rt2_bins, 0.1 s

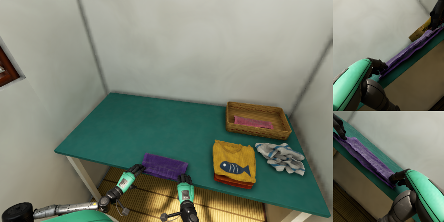R 561 -103 791, 51 17 -84, 80 27 54, 96, tips 15 -13 123, 21 106 124, 4 107 125, -13 107 122, -28 104 102. L 563 136 777, 68 -20 -71, -68 21 -70, 96, tips 15 12 123, 21 -106 123, 4 -106 125, -13 -107 122, -27 -101 104. Base. Camera 141 -189 1651, 74 25 -62, 30 -95 -4

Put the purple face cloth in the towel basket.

0 128 128 126 130 122 129 0 128 128 128 128 128 128 128 128 128 128 128 128 128 128 128 128 127 127 128 125 127 0 128 128 128 128 128 128 128 128 128 128 128 128 128 128 128 128 128 128
